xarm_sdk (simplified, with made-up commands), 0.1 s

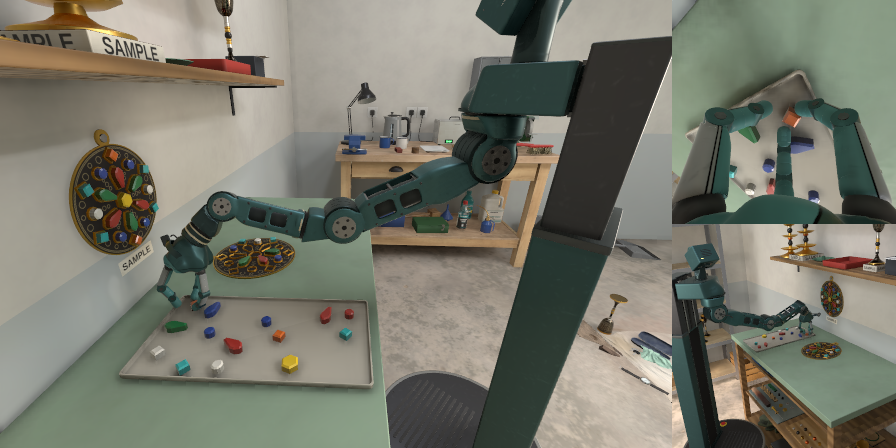R 498 532 30, 6 17 -98, -33 -93 -18, 32, tips 0 -25 152, 21 12 153, -21 12 152. Base. Camera -153 714 478, 63 -66 -40, -72 -69 0
arm.set_servo_cartesian([498.2, 531.6, 30.0, -169.8, -0.1, -19.3])
arm.set_gripper_position(182)
arm.move_thumb(0.0, -24.5, 152.4)
arm.move_index(20.8, 12.0, 152.7)
arm.move_middle(-20.7, 12.0, 152.1)
base.move(0.0, 0.0, 0.0)

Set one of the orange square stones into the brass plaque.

arm.set_servo_cartesian([498.2, 531.7, 23.8, -169.7, -0.1, -19.3])
arm.set_gripper_position(135)
arm.move_thumb(0.0, -19.5, 152.4)
arm.move_index(15.8, 9.0, 152.7)
arm.move_middle(-16.7, 10.0, 152.1)
base.move(-0.2, 0.0, 0.0)
